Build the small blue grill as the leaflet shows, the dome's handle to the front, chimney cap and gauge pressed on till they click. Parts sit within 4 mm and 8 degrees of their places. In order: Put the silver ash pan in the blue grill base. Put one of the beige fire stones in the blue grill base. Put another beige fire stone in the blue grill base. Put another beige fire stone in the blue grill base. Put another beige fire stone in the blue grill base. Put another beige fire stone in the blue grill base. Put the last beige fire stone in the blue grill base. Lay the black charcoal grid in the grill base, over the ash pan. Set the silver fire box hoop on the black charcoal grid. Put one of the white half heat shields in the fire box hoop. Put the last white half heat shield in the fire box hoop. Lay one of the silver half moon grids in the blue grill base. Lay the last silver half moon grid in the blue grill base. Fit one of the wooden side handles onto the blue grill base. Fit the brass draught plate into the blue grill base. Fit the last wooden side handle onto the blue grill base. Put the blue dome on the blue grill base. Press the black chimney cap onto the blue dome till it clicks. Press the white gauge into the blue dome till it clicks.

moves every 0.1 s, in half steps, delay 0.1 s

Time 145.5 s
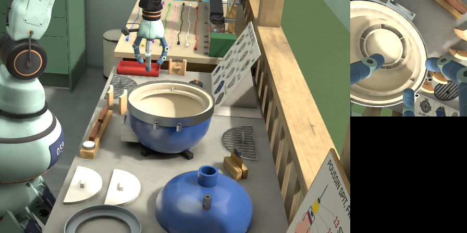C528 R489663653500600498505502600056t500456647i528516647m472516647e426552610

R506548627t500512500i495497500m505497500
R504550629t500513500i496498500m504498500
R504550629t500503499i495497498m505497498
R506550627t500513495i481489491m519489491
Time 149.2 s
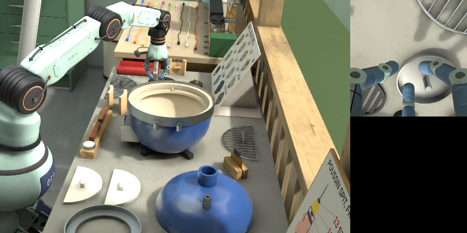C528 R493715743500600500505500600031t500476647i521512647m480512647e447637671

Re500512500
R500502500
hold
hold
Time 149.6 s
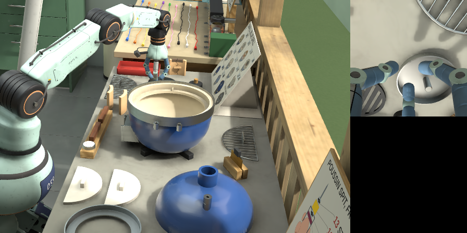C528 R493715743500600500505500600031t500476647i521512647m480512647e447639670

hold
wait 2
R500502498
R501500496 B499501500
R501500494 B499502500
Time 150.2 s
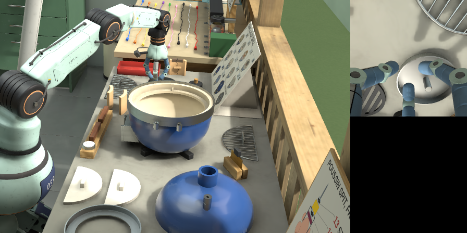C528 R493715743500600500505500600031t500476647i521512647m480512647e447639670

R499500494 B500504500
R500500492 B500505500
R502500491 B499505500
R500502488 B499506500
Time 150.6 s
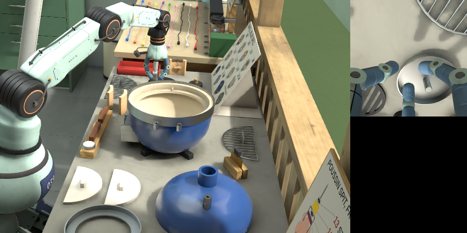C528 R493715743500600500505500600031t500476647i521512647m480512647e447637671

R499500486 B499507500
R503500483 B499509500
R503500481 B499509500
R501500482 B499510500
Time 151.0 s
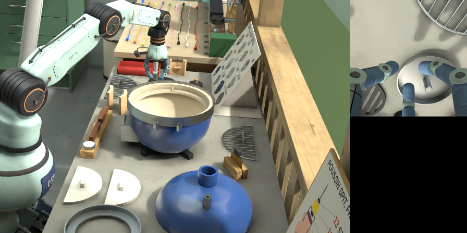C528 R493715743500600500505500600031t500476647i521512647m480512647e447633671

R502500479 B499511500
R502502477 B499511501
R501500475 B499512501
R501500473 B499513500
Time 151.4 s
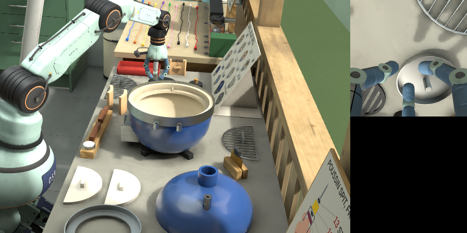C528 R493715743500600500505500600031t500476647i521512647m480512647e447628673

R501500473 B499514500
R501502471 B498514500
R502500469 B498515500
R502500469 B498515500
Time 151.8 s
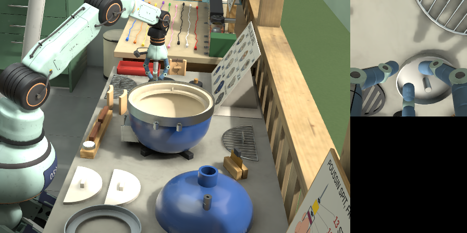C528 R493715743500600500505500600031t500476647i521512647m480512647e447623675

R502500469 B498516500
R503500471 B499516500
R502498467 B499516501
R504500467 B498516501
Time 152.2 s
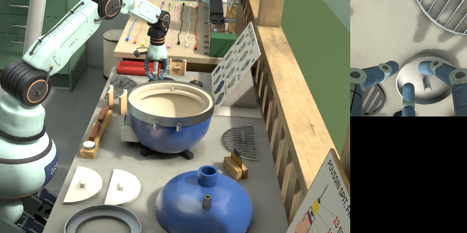C528 R493715743500600500504500600031t500476647i521512647m480512647e446619677

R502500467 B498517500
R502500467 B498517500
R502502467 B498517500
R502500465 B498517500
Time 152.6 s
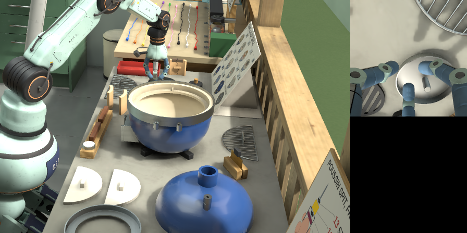C528 R493715744500600500504500600031t500476647i521512647m480512647e446615680

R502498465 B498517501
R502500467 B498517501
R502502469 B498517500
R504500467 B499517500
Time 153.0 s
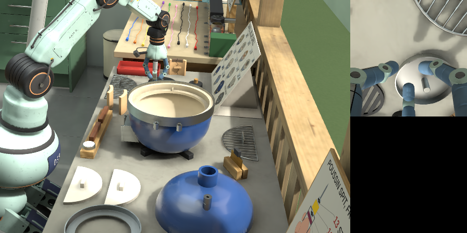C528 R492715744500600500504500600031t500476647i521512647m480512647e445611683

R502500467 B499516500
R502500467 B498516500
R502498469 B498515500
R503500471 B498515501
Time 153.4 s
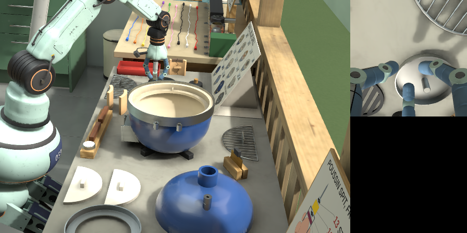C528 R493715744500600500504500600031t500476647i521512647m480512647e444608686

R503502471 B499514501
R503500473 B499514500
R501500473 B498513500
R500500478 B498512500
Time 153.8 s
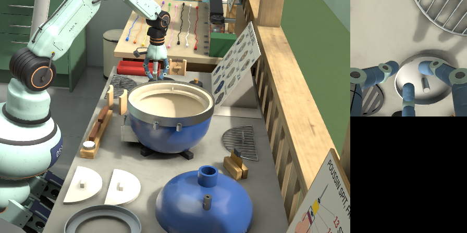C528 R493715744500600500504500600031t500476647i521512647m480512647e443605688

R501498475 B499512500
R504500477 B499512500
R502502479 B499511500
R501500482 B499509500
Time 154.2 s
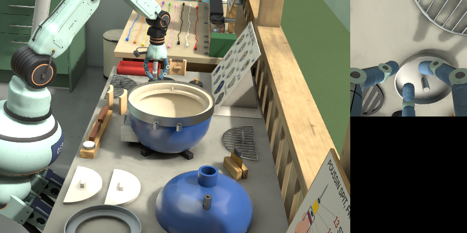C528 R492715744500600500504500600031t500476647i521512647m480512647e443604691

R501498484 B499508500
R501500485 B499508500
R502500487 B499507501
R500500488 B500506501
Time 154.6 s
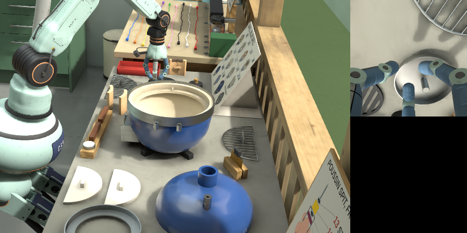C528 R492715744500600500504500600031t500476647i521512647m480512647e442602693

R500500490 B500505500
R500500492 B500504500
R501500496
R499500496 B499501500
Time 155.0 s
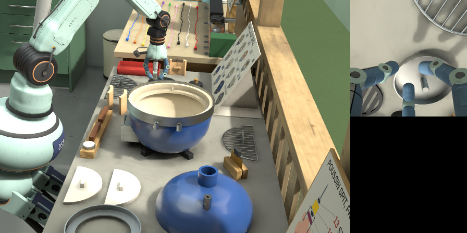C528 R492715745500600500504500600031t500476647i521512647m480512647e442602694

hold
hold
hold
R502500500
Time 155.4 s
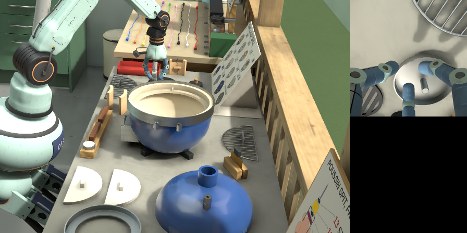C528 R492715744500600500504500600031t500476647i521512647m480512647e441602694

hold
hold
R503484504
R506466509
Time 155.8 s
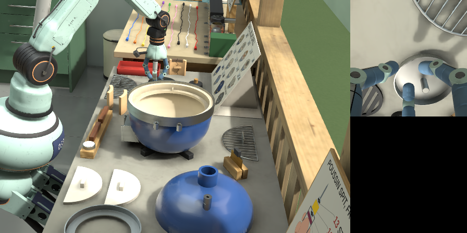C528 R492715744500600500504500600031t500476647i521512647m480512647e441602694

R515460528
R527468546
R533498555500502500500
R530526549
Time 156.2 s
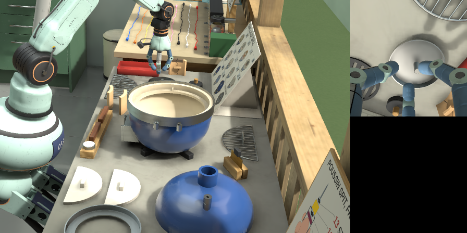C528 R497708752500600500504500600031t500476647i521512647m480512647e442602696

R518536531
R509532515500500500500
R503518504
hold
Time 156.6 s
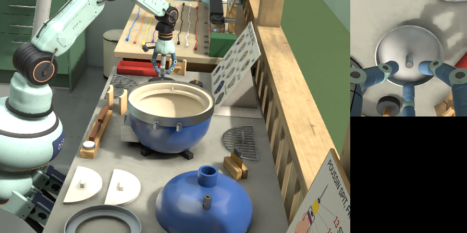C528 R500715757500600499505501600031t500476647i521512647m480512647e446610702

hold
hold
R500522500t500505500i496498500m503498500
R498540502t500509496i490494495m511494495
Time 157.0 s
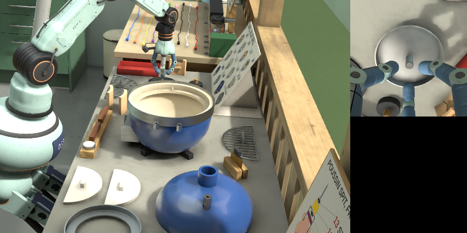C528 R500715757500600500505500600031t500476647i521512647m480512647e446610702

R500546502t500504500i496498500m503498500
R500538500502502500500t500510495i488493494m513492493
R500524498t500498502i502501503m497502502
hold
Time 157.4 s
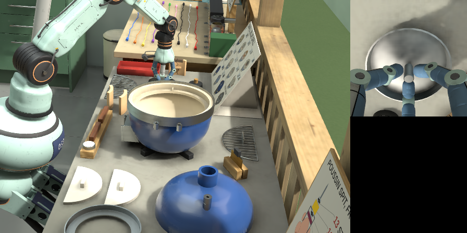C528 R500724757500600500505500600012t500485644i512507644m489506644e449614704

R500500500i506503504m493504504
Ri503502501m496502502
Rt500505500i495497500m503498500
Rm505497500
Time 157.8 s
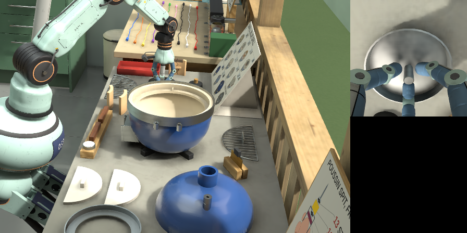C528 R500724757500600501506499600023t500481647i517510647m483510647e449614704

Rt500506500
Rt500505500i496498500m505497500
Rt500505497i493496496m506496496
Rt500513493i482490489m516491490
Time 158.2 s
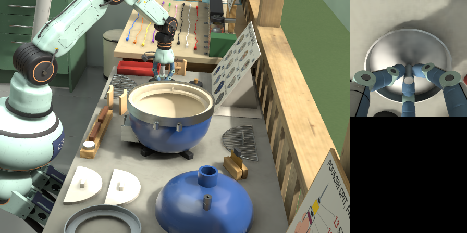C528 R500724757500600501506499600011t500486647i512507648m488507647e449614704

Rt500514491i480488486m517490488
Rt500516491i479487485m519490487
Rt500520488i474484480m524487482
Rt500521487i473483478m525486481
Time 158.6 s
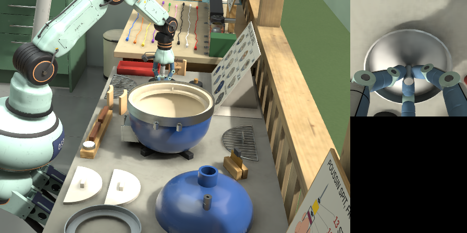C528 R500725757500600501506499600008t500488646i510506646m490506645e449614704

Ri473483477m526486480
R500496500
R500476498t500521486
R499454494
R500434478
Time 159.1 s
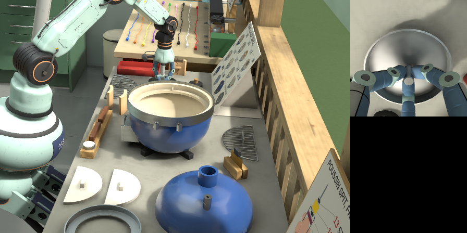C528 R500723757500600501506499600007t500488645i510506646m490505645e448613704

R502420455t500523485i471481475m527485478
R505424432t500525483i468479471m530483474
R507436417t500528480i466478466m533482470
R507442409t500529479i464477464m534481468
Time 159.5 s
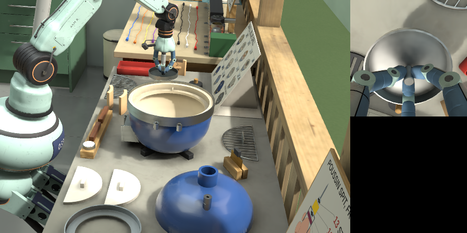C528 R500707748500600501506499600007t500488645i510506646m490505645e443604695

R506444405
R504446406
R505448407
R507446407
